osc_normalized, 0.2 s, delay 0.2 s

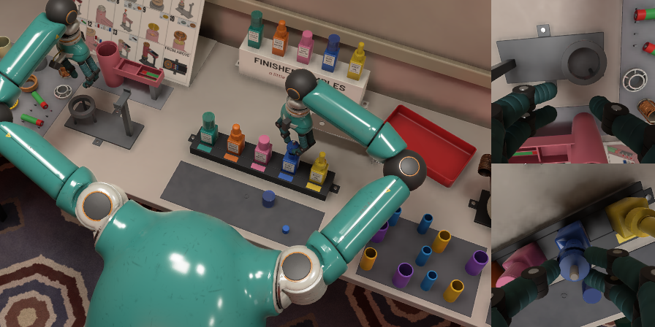R 484 -100 137, 1 0 -100, -43 -90 -1, 20, tips 0 -19 145, 12 18 146, -12 17 147. L 456 482 183, 0 0 -100, 17 99 0, 28, tips 0 23 146, 12 -22 147, -12 -22 146. Base. Camera -477 -301 1520, 52 18 -84, 35 -94 2

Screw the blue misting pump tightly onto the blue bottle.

[0.000, -0.002, -0.049, 0.000, 0.000, 0.000, 0.93, 0.000, 0.000, 0.000, 0.000, 0.000, 0.000, 0.000, 0.000, 0.000, 0.000, 0.000, 0.000, 0.000, 0.000, 0.000, 0.55, 0.000, 0.000, 0.000, 0.000, 0.000, 0.000, 0.000, 0.000, 0.000, 0.000, 0.000, 0.000]
